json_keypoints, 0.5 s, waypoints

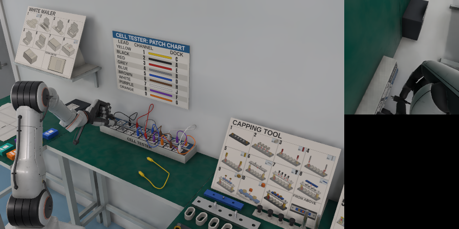R 775 32 88, 59 -70 -40, 77 64 -1, 0, tips 25 53 154, 26 81 156, 9 64 89, -14 61 80, -31 60 72. Base. Camera -620 -691 983, 83 26 -49, 29 -96 -1
{"arm": {"points": [704.6, 116.5, 135.8, 767.6, 25.5, 88.4, 783.0, 38.3, 88.3], "thumb": [24.6, 52.8, 153.9], "index": [26.0, 80.7, 156.3], "middle": [8.9, 64.0, 89.0], "ring": [-14.3, 61.3, 79.7], "little": [-31.1, 59.5, 72.4]}, "base": [0.0, 0.0, 0.000]}

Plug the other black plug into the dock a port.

{"arm": {"points": [705.8, 115.9, 135.3, 769.8, 25.6, 87.7, 785.1, 38.6, 87.7], "thumb": [26.4, 62.6, 149.8], "index": [27.8, 70.6, 151.3], "ring": [-14.5, 61.7, 79.3], "little": [-30.2, 58.8, 72.3]}}
